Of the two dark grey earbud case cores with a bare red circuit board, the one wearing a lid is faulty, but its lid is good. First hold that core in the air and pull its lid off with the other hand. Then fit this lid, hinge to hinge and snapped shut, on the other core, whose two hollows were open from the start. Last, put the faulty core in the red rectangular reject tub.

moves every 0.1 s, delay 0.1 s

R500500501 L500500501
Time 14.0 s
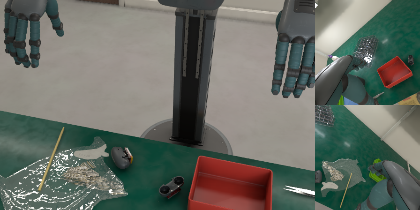C542 R444594400500600500474500403096t515488623i521606624m504606625r487607622l472604602e421581472 L554591374500600500526500597096t515512623i521394624m504394625r487393622l472396602e609579427

Rm500498500
Ri498500500m500481499r500489501l500498501
Ri496500500m500456485r500458494l502476507
Ri495500500m502444462r502436467l506446496 L500499502
Rm502458456r503448447l507438468
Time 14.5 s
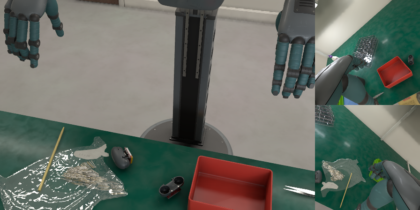C542 R444594400500600500474500403081t515488623i518606624m504562610r488564615l474578609e421581472 L554591374500600500526500597096t515512623i521394624m504394625r487393622l472396602e609579427

Ri498500500m502481468r502475456l504461454
Rl502488462
Rm500498493
Rm500500495r500501495l501500494
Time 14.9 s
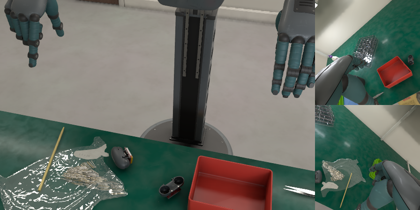C542 R444594400500600500474500403072t515488623i516605624m506543577r490539571l479539561e421581472 L554591374500600500526500597096t515512623i521394624m504394625r487393622l472396602e609579427

Rr500500498l500500498
Rr500500498 Li501500500r500511501l500502501
Rr500500498 Li502500500m501500500r500542494l502524507
Rr500500498 Lm502500500r502564467l506554496
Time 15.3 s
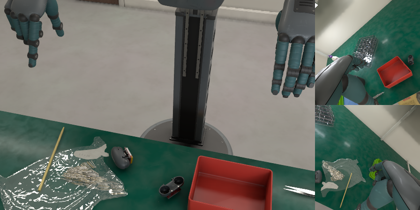C542 R443594400500600500474500403072t515488623i516605624m506544574r490539568l478539560e421581472 L554591374500600500526500597096t515512623i522395624m504394625r487408622l472402605e609579427

Li502500500r503552448l507562468
Rr500501499 Lr502525453l504539454
Lr501504475l502512462
hold
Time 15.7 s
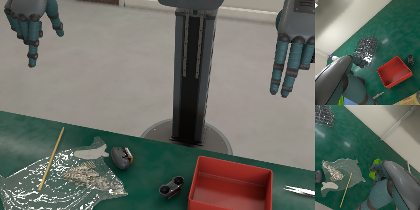C542 R443594400500600500474500403072t515488623i516605624m506544574r490540566l478539560e421581472 L554591374500600500526500597096t515512623i524395624m506394625r490460569l478461565e609579427

Li500502501r500499497
R502504499500498499500t500506501i499495501 L498500502501499501500t500494501i500509501m500506500l500500498
R506510495500495497500t500511501i499489501 L495501503503497503500t500489501i500514501m500512500
R509519491500492494500t500508501i500492501 L491502504505494506500t500488501i500512500m500512500
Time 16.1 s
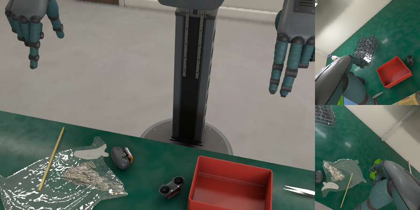C542 R445596399502600500477501403064t515493624i515600625m506544574r490540566l478539560e421583472 L553591375498600502524498597090t515507624i524404626m506399625r490460566l478461560e608579426

R512528487500489491500t500506500i500494500 L487502505508492509500t500487500i500510499m500512500
R515534484500487489500i500497500 L485502506509491510500t500487500i500511500m500512500
R516536483500486489500t500515501i500484501m500500498r500500499l501500499 L484503507510491510500t500487500i500512500m500512500
R517537483500486489500t500503500i500498500m501500500r500500501l501500500 L484503508510490511500t500487500i500513500m500512500
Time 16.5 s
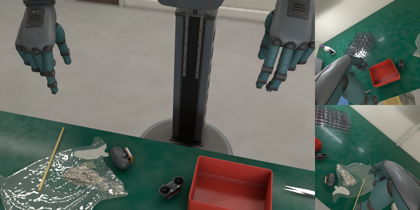C542 R451610391517598503497504400051t515501624i515591625m506544574r490540566l479539560e423591471 L546592377483597515512487598060t515491624i524418625m506415625r490460566l478461560e604580424

R517537484500486489500r500500501 L484503508510490511500t500489500i500512500m500512500
R517538485500485489500m500500501r500500501 L484504508510490511500t500490500i500505500m500512500
R517538486500485489500t500497500i500503500 L484504508510490511500t500493500i500504500m500505500
R518539487500486489500 L484503508510490511500t500498500i500502500m500504500
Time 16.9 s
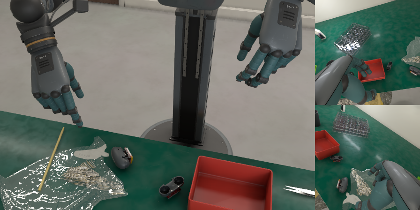C542 R460627384533594510520503402051t515502624i515592625m506544574r490540566l479539560e429599467 L538594381463590525500473596035t515479624i524428625m506428625r490460566l478461560e602583423

R519539488500486489500 L483504508510490511500t500501500i500501500m500501500
R518537491500486490500 L484504508510491511500t501490498i499506499m500507498r500500499l501500498
R516534494500488491500 L486503507509492510500t500498500i500501500m501501500r500501500l501500500
R514529499500492494500 L489502506507493507500t500491498i500505499m500504499r500500499l501500499
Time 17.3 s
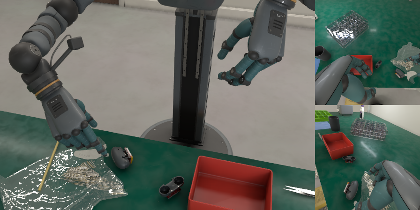C542 R468644380545588519540499408052t515501625i515592625m506544574r490540566l479539560e441604458 L530595384446578531492458590025t516473624i523432625m506433624r490460566l479461559e600587422

R510521502 L492502505505495505500t499503501i500498501m500497501r500500501l500500501
R506512503 L495500504503497503500
R502504503500500500500 Lt500505501
Li500499500
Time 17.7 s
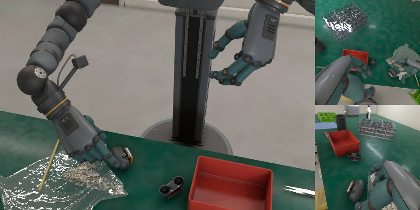C542 R471650380546587520543498410052t515501625i515592625m506544574r490540566l479539560e444607457 L527595385440573532489453588030t515475624i523431626m506430625r490460566l479461560e599588422

hold
hold
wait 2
R500498503 L500499503
hold
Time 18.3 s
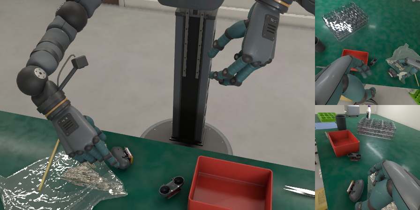C542 R471650380546587520543498410052t515501625i515592625m506544574r490540566l479539560e444607457 L527595385440574532490453588031t515476624i523430626m506430625r490460566l479461560e599588422

hold
hold
R503505503
R506510504
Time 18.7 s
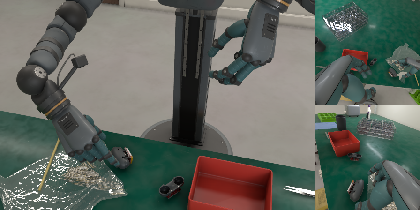C542 R471651380546587520543498410052t515501625i515592625m506544574r490540566l479539560e444607457 L527595385440574532489453588031t515476624i523430626m506430625r490460566l479461560e599588422

R509515505
R510517506
R509515505
R506510504
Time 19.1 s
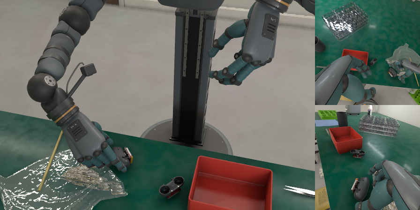C542 R475658382546587520543498410052t515501625i515592625m506544574r490540566l479539560e445611459 L527595385440574532489453588031t515476624i523430626m506430625r490460566l479461560e599588422

R503505503 L500500501
hold
R500499502
hold
Rt500502500i500498500
Rt500504500i500496500
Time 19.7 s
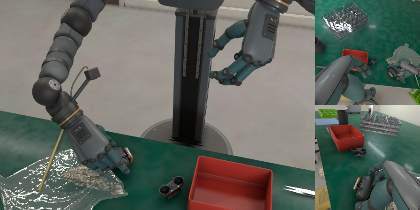C542 R476659382546587520543498410048t515504625i515589625m506544574r490540566l479539560e446612459 L527595385440574532489453588031t515476624i523430626m506430625r490460566l479461560e599588422

Ri500496500
Rt500504500i500495500
Rt500504500i500495500
Rt500504500
Rt500501500i500499500
Rt500505500i500495500m500500498r500500498l500500498
Rm500500497r500500497l500500497
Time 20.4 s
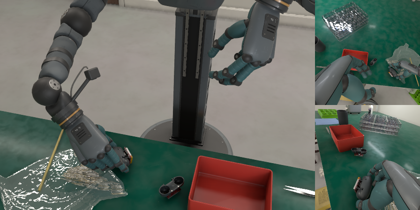C542 R476659382546587520543498410044t515506624i515586625m506544574r490540566l479539560e446612459 L527595385440574532489453588031t515476624i523430626m506430625r490460566l479461560e599588422

Rt500506500i501494500m500500497
Ri501494500m500500497r500500497l500500497
Rt500506500m500500497r500500497
Rm500500497l501501498
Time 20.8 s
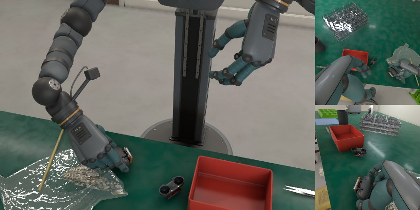C542 R476659382546587520543498410043t515507624i515585625m506544570r490540563l479539556e446612459 L527595385440574532489453588031t515476624i523430626m506430625r490460566l479461560e599588422

R500497502i500494500m500500497r500501498l500501498 L499500502500500501500
R500486502 L495501503501498502500
R499473503499501499500 L490502505503496504500
R498467506496505495500t501506500r500501498e482499515 L484503508506494507500
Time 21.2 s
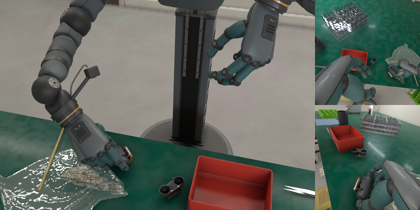C542 R476655382546587520543498410043t515507624i515585625m506544567r490541560l478540554e443611460 L526596386438572532489452587031t515476624i523430626m506430625r490460566l479461560e599589422

R497466509493509490500e478506525 L479504510508493509500
R497467511491511488500e481510529 L476505511509492510500
R497467511491511487500e484509529 L475505511509491510500
R497467513492511487500e487508529 L475506510509490510500
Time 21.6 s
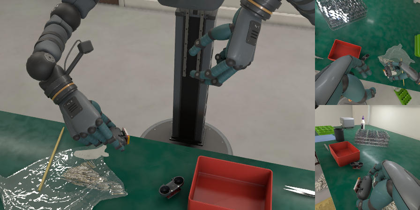C542 R475640385559580503528482406043t515507624i515585625m506544567r490542559l478540554e434614473 L516597390425558532487439578031t515476624i523430626m506430625r490460566l479461560e596594422

R497468514492511488500e489508529 L476507510510490510500
R497469515491511488500e490507529 L476506510510491510500
R497470516491511487500 L475506510509491511500
R496470516492511487500 L474506510509491511500
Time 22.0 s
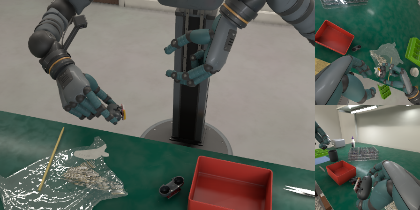C542 R474625390572567481507466406043t515507624i515585625m506544567r490542559l478540554e429617488 L504599393413541528487426566031t515476624i523430626m506430625r490460566l479461560e592600422

R497471517492511488500 L475506510509491510500e490513502
R497472518492511488500 L477506509509491509500
R497473518492510488500 L480505508507492508500
R498478516493508490500 L484504506505495506500
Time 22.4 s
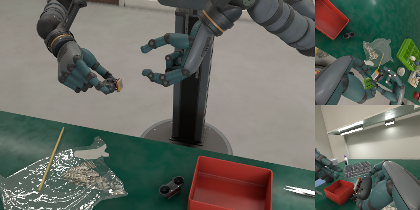C542 R472612397578549461484456412043t515507624i515585625m506544567r490542559l478540554e426618501 L493602397405524520490416554031t515476624i523430626m506430625r490460566l479461560e587606423

R499485512495506493500 L488503504
R500492506 L494502502501499501500
R501497502
hold
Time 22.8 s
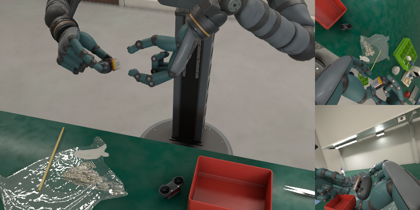C542 R471606401579540452473452416043t515507624i515585625m506544567r490542559l478540554e426617506 L488603398403519517492414550031t515476624i523430626m506430625r490460566l479461560e585608424

L501499501
R502500501499500500500
hold
L502500500
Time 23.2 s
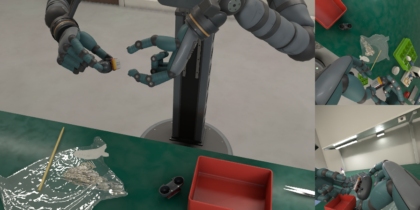C542 R472606400579539452473452416043t515507624i515585625m506544567r490542559l478540554e426618506 L488603398403519517492414550031t515476624i523430626m506430625r490460566l479461560e584608424

hold
hold
hold
L496501501500501501500
L490503502500501503500
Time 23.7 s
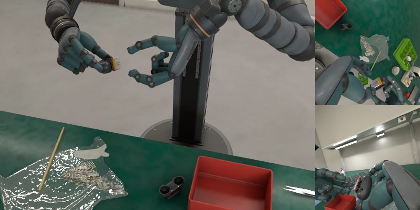C542 R472606400579539452473452416043t515507624i515585625m506544567r490542559l478540554e426618506 L487603398403519518493414550031t515476624i523430626m506430625r490460566l479461560e584608424

L484504503499502504500
L482504504499502503500
L485503504500501502500
L489502503
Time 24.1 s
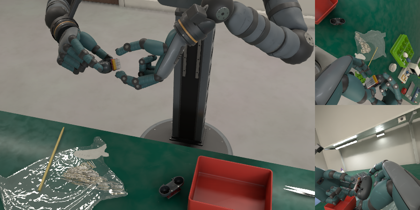C542 R472606400579539452473452416043t515507624i515585625m506544567r490542559l478540554e426618506 L480604399403514520498414551031t515476624i523430626m506430625r490460566l479461560e579610424

L495500502
R501499501 L500499501
hold
hold
hold
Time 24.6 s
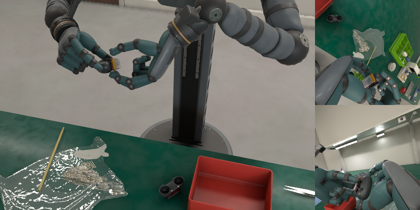C542 R471606400579539452473452416043t515507624i515585625m506544567r490542559l478540554e426618506 L478605399403514520498414551031t515476624i523430626m506430625r490460566l479461560e578611424

Lt500497500i500504500m500503500
Lt500495500i500506500m500505500
Lt500495500
Lt500496500i500506500m500505500
Lt500496500i500506500m500505500
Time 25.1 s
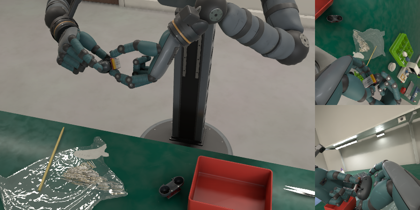C542 R471606400579539452473452416043t515507624i515585625m506544567r490542559l478540554e426618506 L478605399403514520498414551021t515472624i523436626m506435625r490460566l479461560e578611424

Lt500496500i500504500m500505500
Lt500501500i500500499m500505500
Lt500496499i500504499m500501499r500500499l500500499
Lt500491497i499506498m500502498r500500497l500500498
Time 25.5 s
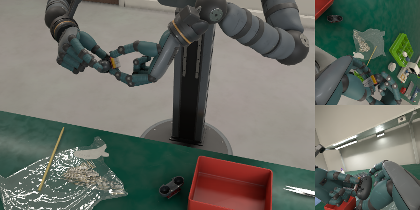C542 R471606400579539452473452417043t515507624i515585625m506544567r490542559l478540554e426618506 L478605399403514520498414551019t515473625i524438626m506439626r490460566l479461560e578611424

Lt501489497m500502498l501500497
Li499506498m500504498r500500497
Lr500500497l501499497
Lr500500497
Lm500504499r500500497l501500498
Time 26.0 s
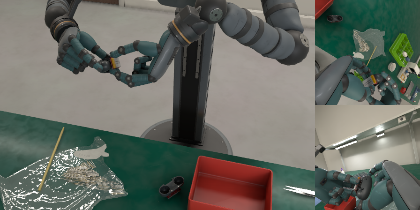C542 R471606400579539452473452417043t515507624i515585625m506544567r490542559l478540554e426618506 L478605399403514520498414551017t515471624i524439626m506438625r490460561l479460555e578611424

Lr500500497l500500498
Rt500504500i500496500
R501500501t500501500i500498500 Lr500499497l500500498
Rt500499500i500501500
Rt500499500i500501500 Ll500499498
Rt500498500i500502500
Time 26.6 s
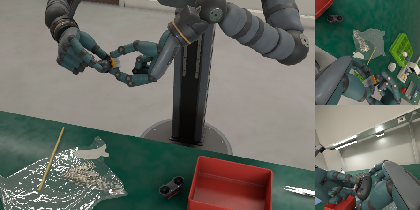C542 R471606400579539452473452416045t515506624i515587625m506544567r490542559l478540554e426618506 L478605399403514520498414551017t515471624i524439626m506438625r490459557l478459552e578611424

Rt500497500i500503500 Lr500499499
Rt500496500i500504500
Rt500497500i500504500m500500503r500500502l500500502
Rm500500505r500500503l500500503 Lr499499499l500499499
Rm500500506r500500504l500500503
Rr500500503
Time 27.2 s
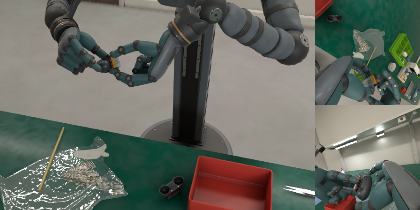C542 R471606400579539452473452416051t515502624i515592625m506544570r490542561l478540556e426618506 L478605399403514520498414551017t515471624i524439626m506438625r490458556l478459551e578611424

Rm500500503l500500502
R500499501r500500502
R499500501502500499500 L501500501497500502500
R498500501503500498500l501500501 L501500501494501505500
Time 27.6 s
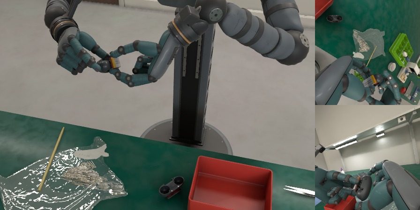C542 R471606400579539453473453416051t515502624i515592625m506544574r490542564l478540558e426617506 L478605399403514520499415552017t515471624i524439626m506438625r490458556l478458551e578611424

R498499501504499497500r500499501 L502501501491502508500
R497499500505499496500l501499501 L502501500489502510500
R496499500506500496500r500499501 L501502500487502511500
R496499501506499495500 L501502501486502511500
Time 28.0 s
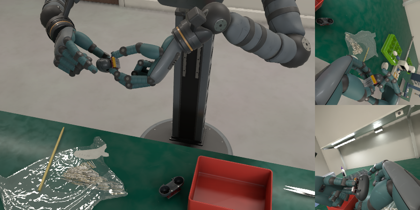C542 R469606400582538456471461412051t515502624i515592625m506544574r490541565l479539559e425616506 L478605399402503521512425565017t515471624i524439626m506438625r490458556l478458551e582617429

R497499501506499495500 L501502501486501512500
R497497500506499495500 L501501500486502512500
R498497501506499496500 L501501500486502512500e508508510
R500497501506500496500 L501502500486502512500
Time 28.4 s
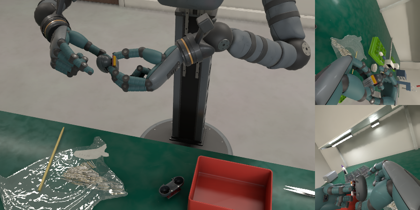C542 R468605401585536461470472409051t515502624i515592625m506544574r490540566l479539559e423614505 L478605399404491525526445579017t515471624i524439626m506438625r490458556l478458551e586622435

R501497501506500495500 L501502501486502511500
R501498501506499495500 L501500500487502511500
R502499501505499496500 L500501500490502509500
R502498501504500498500 L501500500492501507500
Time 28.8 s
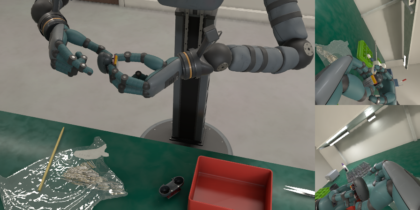C542 R468604401588532465469482406051t515502624i515592625m506544574r490540566l479539559e422612504 L478606399407481531536465587017t515471624i524439626m506438625r490458556l478458551e589623436

R502498501503500498500 L501500501493501506500
R502499501503499498500 L501500500493501506500e498500500
R503499501503499497500 L500500499491501506500
R504498501504500496500 L499499501490501508500t502491498r500499500
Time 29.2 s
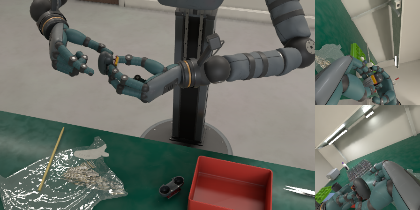C542 R468604401589531467469488406051t515502624i515592625m506544574r490540566l479539559e422611503 L478606399409476535540479589017t515471624i524439626m506438625r490458556l478458551e587624438

R504499502505500496500 L500500501489501509500
R504499502505499497500 L501500501488502509500
R505499501504499497500 L501500500489502509500
R504500500503500497500 L500500500492501507500
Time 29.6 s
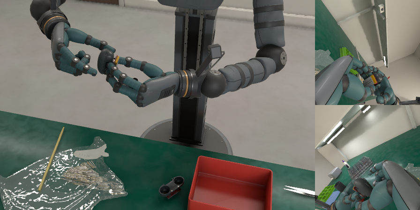C542 R470603401591528470470497405051t515502624i515592625m506544574r490540566l479539559e421610502 L478606399414470541544499590017t516471624i524439626m506438625r490457556l478458551e574635449

R504500500502500498500 L501500501494500504500
L501500501497500502500
hold
L501499501
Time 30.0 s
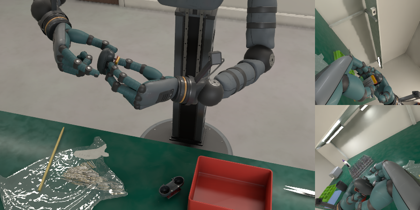C542 R471603401592527471470499405051t515502624i515592625m506544574r490540566l479539559e421610502 L478606399416469543544506590017t516471624i524439626m506438625r490457556l478458551e570636450

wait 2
R501500501
R502500501
R502500500
hold
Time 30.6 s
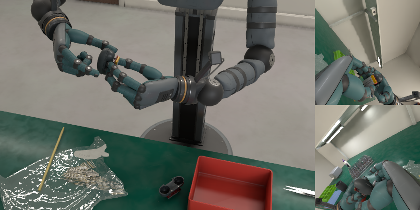C542 R471604401592527471470499405051t515502624i515592625m506544574r490540566l479539559e421610502 L478606399415469543544505590017t516471624i524439626m506438625r490457556l478458551e570636450

hold
R501499502t500501500i500499500
R501499502500500499500t500507500i500493500
R500499502t500512500i500488500
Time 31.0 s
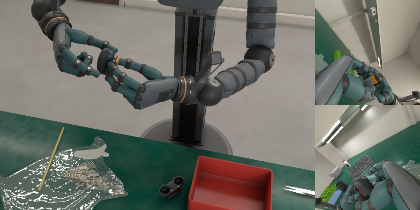C542 R471604401592526471470499405049t515503624i515590625m506544574r490540566l479539559e421611502 L478606399415469543544505590017t516471624i524439626m506438625r490457556l478458551e570636450

Rt500512500i500488500
Rt500511500i500488500
Rt500509500i500495500
Rt500502500i500495500
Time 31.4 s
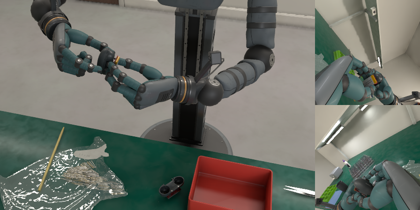C542 R470603401592526471470500405027t515517624i515576625m506544574r490540566l479539559e421611502 L478606399415469543544505590017t516471624i524439626m506438625r490457556l478458551e570636450

Rt500502500
Rt500499500
Rt500501500i500498500
Rt500505500i500495500
hold
Rt500505500i500495500
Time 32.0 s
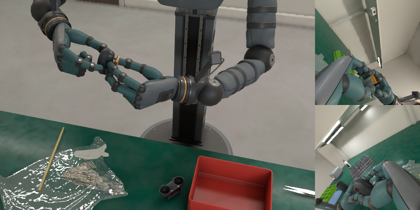C542 R470604401592526471470500405020t515522625i515570625m506544574r490540566l479539559e421611502 L478606399415469543544505590017t516471624i524439626m506438625r490457556l478458551e570636450

Rt500505500i500495500
Rt500505500i500495500
Rt500505500i500499500
Rt500502499i500496499
